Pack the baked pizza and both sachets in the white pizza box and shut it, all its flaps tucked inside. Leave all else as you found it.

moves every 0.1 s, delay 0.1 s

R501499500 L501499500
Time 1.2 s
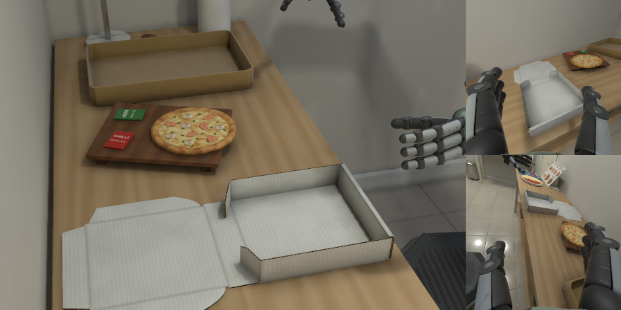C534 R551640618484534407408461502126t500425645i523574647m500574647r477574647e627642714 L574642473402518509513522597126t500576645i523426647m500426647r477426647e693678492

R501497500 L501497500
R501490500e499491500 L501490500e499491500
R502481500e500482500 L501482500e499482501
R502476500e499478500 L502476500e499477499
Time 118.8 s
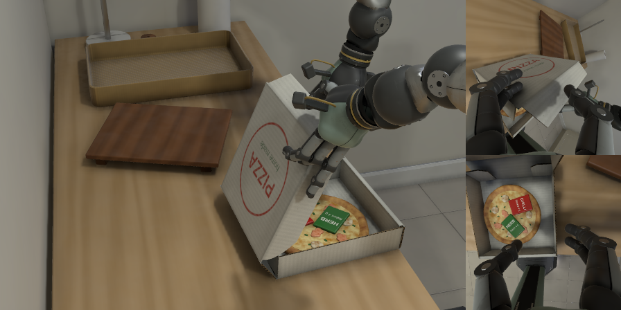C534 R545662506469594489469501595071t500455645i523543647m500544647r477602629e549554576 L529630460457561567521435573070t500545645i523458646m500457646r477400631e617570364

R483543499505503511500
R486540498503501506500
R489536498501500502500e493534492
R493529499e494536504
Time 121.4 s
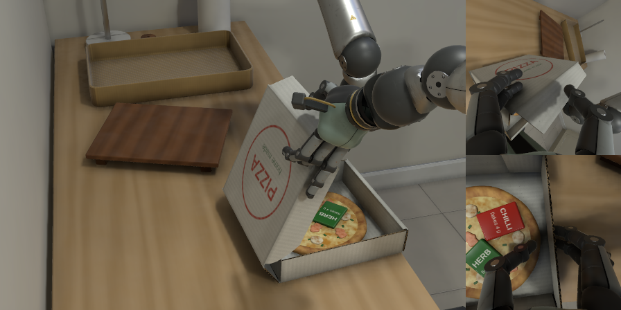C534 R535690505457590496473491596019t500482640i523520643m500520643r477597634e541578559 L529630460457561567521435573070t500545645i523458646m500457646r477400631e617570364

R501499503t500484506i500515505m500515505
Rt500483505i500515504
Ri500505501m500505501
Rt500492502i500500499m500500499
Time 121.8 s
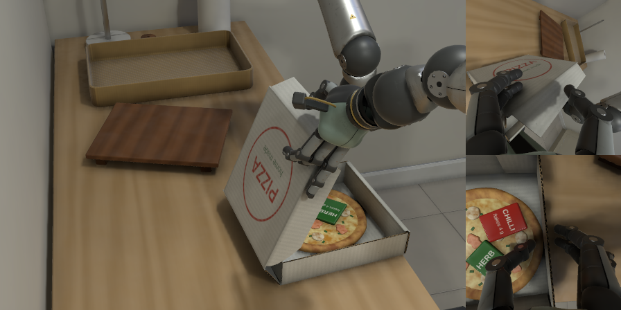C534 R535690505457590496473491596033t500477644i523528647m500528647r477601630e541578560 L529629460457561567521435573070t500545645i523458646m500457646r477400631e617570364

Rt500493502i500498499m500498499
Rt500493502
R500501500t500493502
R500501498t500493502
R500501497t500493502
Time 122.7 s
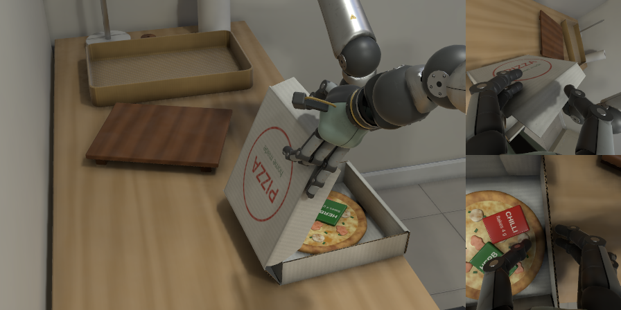C534 R534690503457590496473491596039t500471645i523527647m500527647r477602629e541578559 L529629460457561567521435573070t500545645i523458646m500457646r477400631e617570364

R502499498
R502494500t500495501
R504485501t500497501
R506475503t500502500
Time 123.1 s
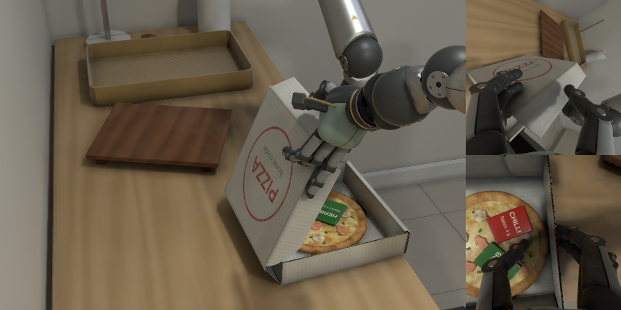C534 R535689502457590496473491596043t500467646i523527647m500527647r477602629e541577557 L529630460457561567521435573070t500545645i523458646m500457646r477400631e617570364

R509468504t500505499
R509467503
R506479502
R502492501
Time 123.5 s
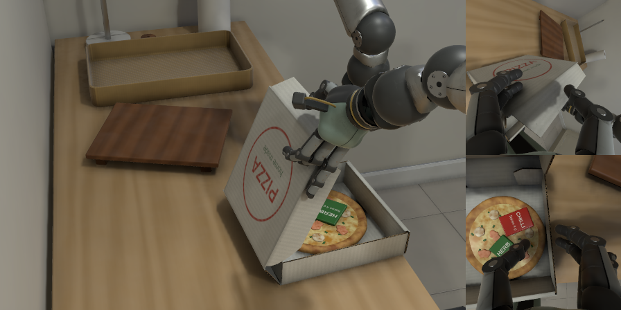C534 R538677503457590496473491596040t500469645i523527647m500527647r477602629e542568559 L529629460457561567521435573070t500545645i523458646m500457646r477400631e617570364

hold
hold
hold
hold
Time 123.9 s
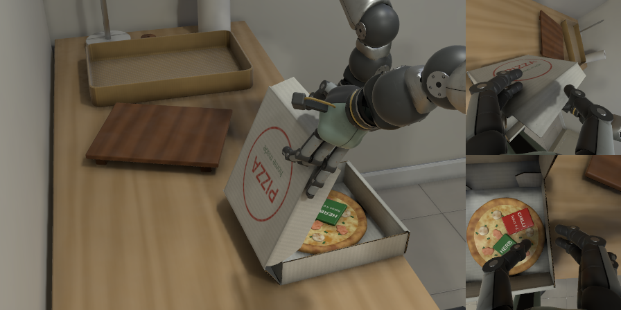C534 R538675503457590497473491596039t500471645i523527647m500527647r477602629e543567559 L529630460457561567521435573070t500545645i523458646m500457646r477400631e617570364

R510502509500500499500
R518505518499499497500
R522508524499499496500
R523512525499499496500e500507519
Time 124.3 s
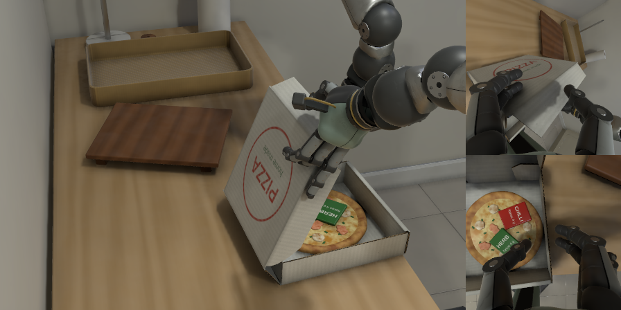C534 R542676507459591496472492596039t500471645i523527647m500527647r477602629e543568562 L529630460457561567521435573070t500545645i523458646m500457646r477400631e617570364

R516519517
R509524509
R504525504
R502521501
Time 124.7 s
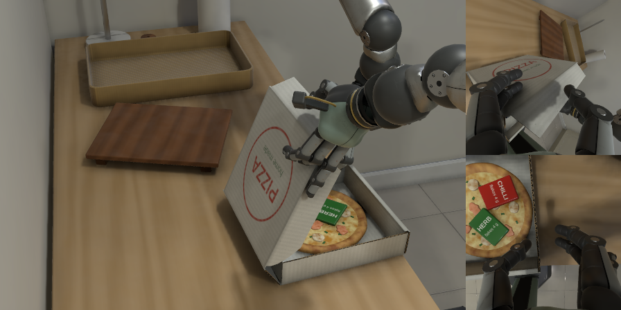C534 R549684514462592495471493595039t500471645i523527647m500527647r477602629e542574567 L529629460457561567521435573070t500545645i523458646m500457646r477400631e617570364

R502516501
R502511501e500516505
R501505499e500515507
R500501497e499511505
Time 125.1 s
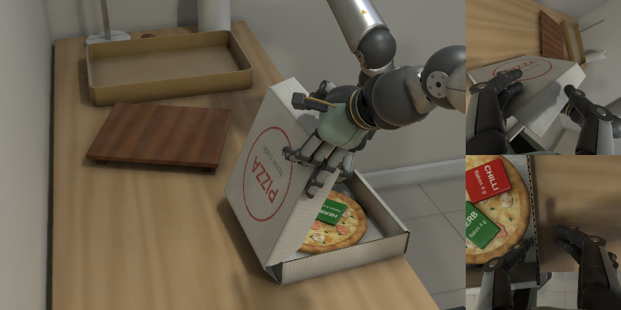C534 R549692514462592495471493595039t500471645i523527647m500527647r477602629e542581567 L529630460457561567521435573070t500545645i523458646m500457646r477400631e617570364

R499499494
R500500492
R499499491
R500499493
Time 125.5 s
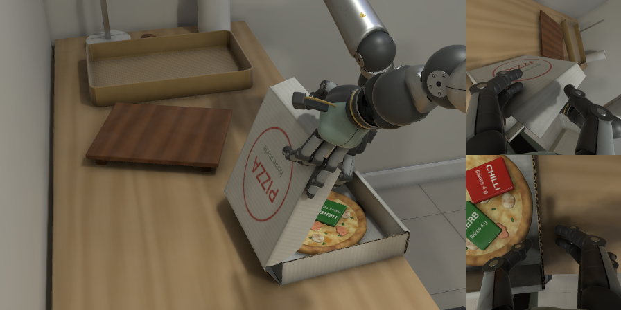C534 R549692512462592495471494595037t500472645i523527647m500527647r477602629e541584566 L529629460457561567521435573070t500545645i523458646m500457646r477400631e617570364

R500499495t500498501
R500498498
R501494501t500498501
R501487503t500498501
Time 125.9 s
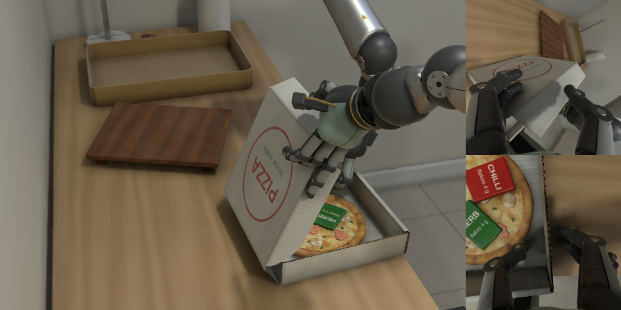C534 R548692509462592495471493595037t500472645i523527647m500527647r477602629e541584564 L529629460457561567521435573070t500545645i523458646m500457646r477400631e617570364

R500476503498499499500t500498500
R498468503497499498500t500500499
R494464502496498499500
R493467501496498499500t500501500
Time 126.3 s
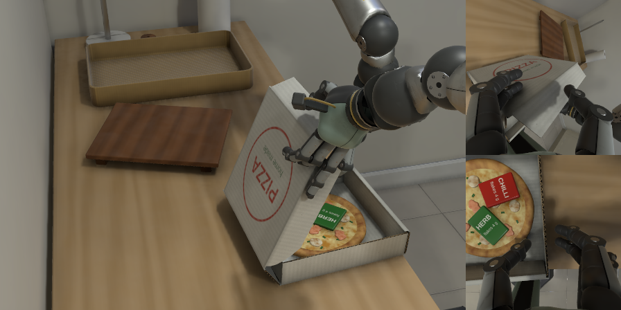C534 R548682510463593492470496595039t500471645i523527647m500527647r477602629e542577570 L529629460457561567521435573070t500545645i523458646m500457646r477400631e617570364

R496480500
R499492500
hold
hold
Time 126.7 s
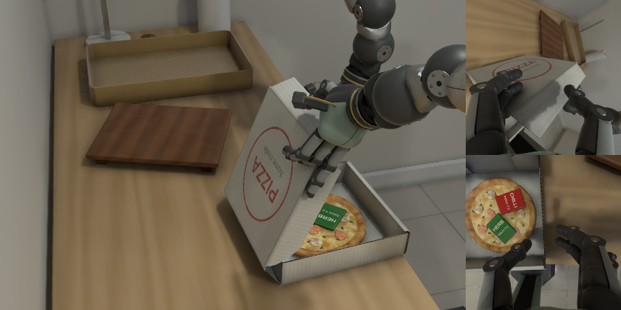C534 R546673510464593488468500595038t500471645i523527647m500527647r477602629e544571577 L529629460457561567521435573070t500545645i523458646m500457646r477400631e617570364

R500486501496499498500t500498500i500501500m500501500
R500471503493497495500t500495500i500505500m500505500e515484541
R500458504490496493500t500491500i500508500m500508500
R500451504488495491500t500489500i500511500m500511500
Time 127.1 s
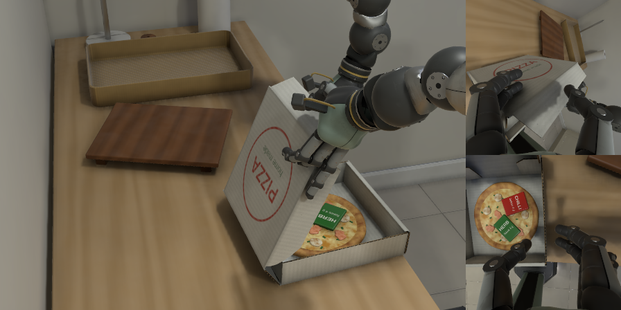C534 R545667510468593483466506594040t500470645i523528647m500528647r477602629e548567585 L529630460457561567521435573070t500545645i523458646m500457646r477400631e617571364

R497451502486493491500t500488500i500512500m500512500
R493456499485490492500
R489462496483487493500t500494500
R486467495482486494500
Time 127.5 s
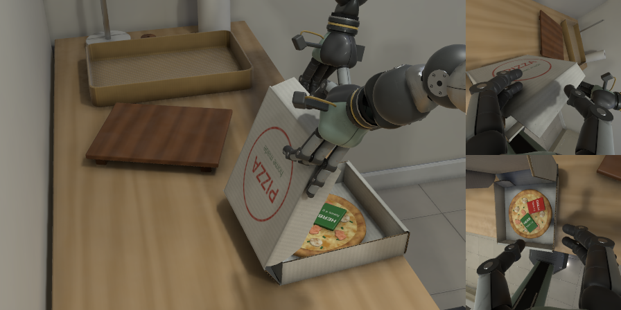C534 R544647510482591462458528586064t500459645i523541647m500541647r477602629e562565610 L529629461457561567521435573070t500545645i523458646m500457646r477400631e617571364

R482471495483484495500e517509520 L502499498501502501500
R478473495484483496500 L504498497502504503500
R474477495486481498500 L505498495504506504500
R471482495488480501500 L506497495505508504500
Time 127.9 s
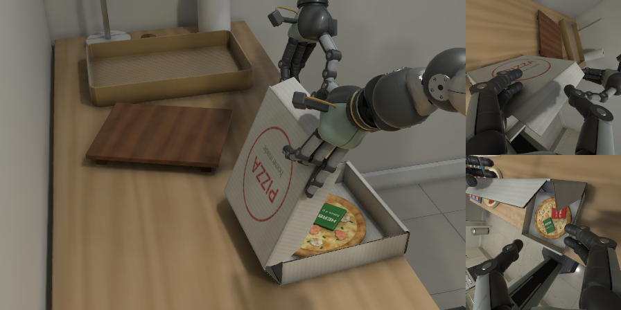C534 R536633508500579438443551564069t500456645i523543647m500542647r477602629e570569620 L529629460458560569524435572070t500545645i523458646m500457646r477400631e618571363

R469485491490479503500 L505497494504508505500
R471488487491480505500 L505497494504507505500
R479492483491483505500 L506497496502507505500
R487496481491488504500 L507497497499507505500
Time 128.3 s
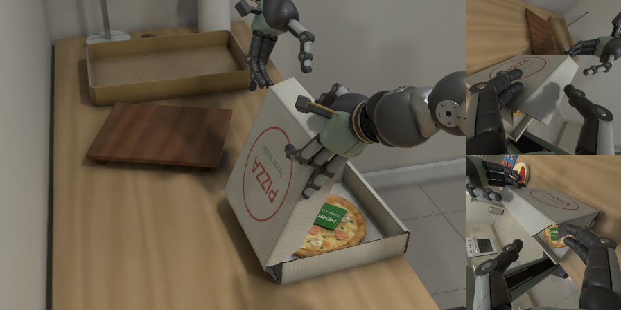C534 R523626504518569430425556535069t500456645i523543647m500542647r477602629e564568613 L531628458463552577536432564070t500545645i523458646m500457646r477400631e622574361

R498500481491494503500 L507497499496507505500
R506502483491500501500 L506498500494506505500
R509503485493502500500 L506498500494506504500
R508503489494502500500 L505498500495504503500
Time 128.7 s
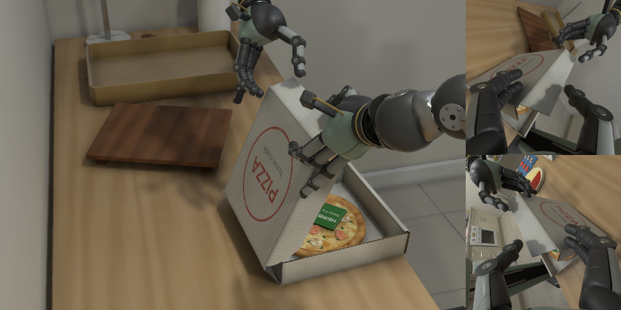C534 R521626495524560423420557519069t500456645i523543647m500542647r477602629e559572609 L534627457466553578548439563070t500545645i523458646m500457646r477400631e623573361

R505501493 L503499500497502502500
hold
hold
hold
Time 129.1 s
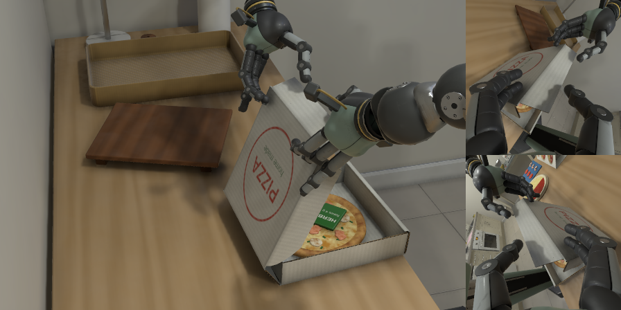C534 R522627492523555420420558517069t500456645i523543647m500542647r477602629e559574609 L535627457468556576552443564070t500545645i523458646m500457646r477400631e623572361

R504503499505504503500 L500501502494498499500
R506506498511507506500 L499503503488497498500
R505505498512505507500e497483492 L499503503487498497500
R502504499511502506500 L499504501488499497500
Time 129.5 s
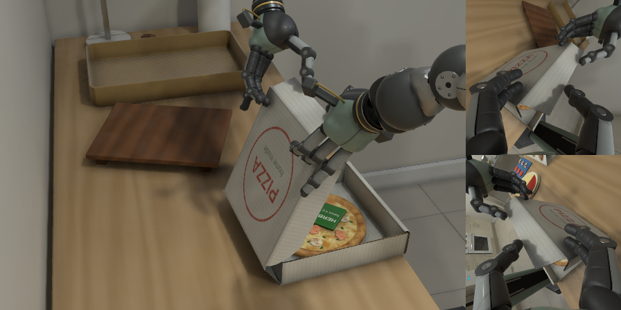C534 R523629491515564425419551528069t500456645i523543647m500543647r477602629e560573609 L534629457467564569549449571070t500545645i523458646m500457646r477400631e621569362

R500505498511500506500 L499505501488499498500
R499506498510500505500 L499505500489500498500e484483512
R500506498509499504500 L499506500491501498500
R500506499508499504500 L499506500492501498500
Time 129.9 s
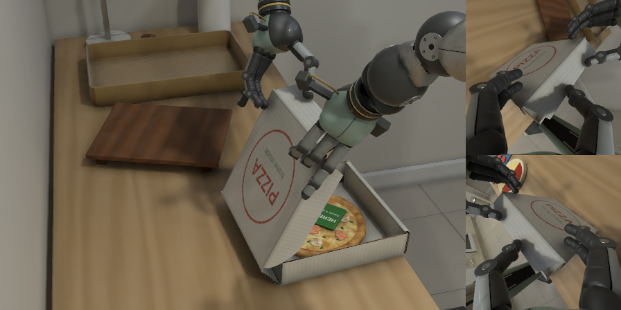C534 R523631491509576435415540535070t500455645i523543647m500543647r477602629e557566604 L533631457469576557548460578070t500545645i523458646m500457646r477400631e614563367

R499507500507499504500 L500507500492502498500
R498508500506498503500 L499507499493502499500
R498507499506499503500t500501499 L498507499494500499500
R499507499505501503500t500502499 L498507499494499499500
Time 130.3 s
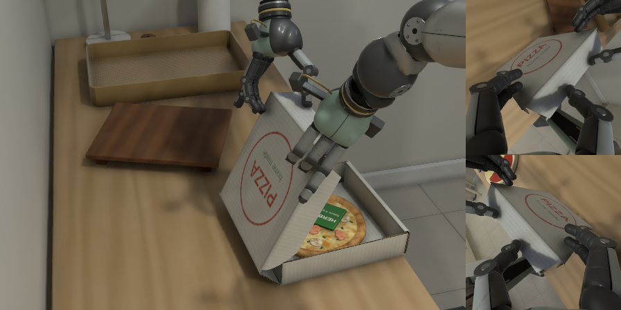C534 R522635491507582443413533537071t500454645i523543647m500543647r477602629e555563599 L533635456472582549548468581070t500545645i523458646m500457646r477400631e609559371

R499506499504503504500t500503499 L499506501494498500500
R499506499504505504500 L499505502494496501500
R499506498504506504500t500503500 L499505502495494501500t500499501
R499506497504506504500 L498506501495493501500
